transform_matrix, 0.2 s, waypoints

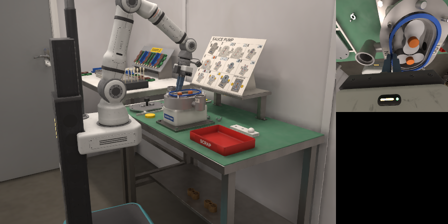R 411 15 175, -26 -4 -97, 14 -99 0, 4. Base. Camera -307 -1525 529, 38 89 -27, 92 -40 -2
matrix: 0.955 0.142 -0.259 0.411 0.137 -0.990 -0.038 0.015 -0.262 0.001 -0.965 0.175; gripper: 0.004
base: 0.000 0.000 0.000

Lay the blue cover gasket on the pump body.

matrix: 0.955 0.143 -0.260 0.411 0.137 -0.990 -0.038 0.015 -0.262 0.001 -0.965 0.171; gripper: 0.000
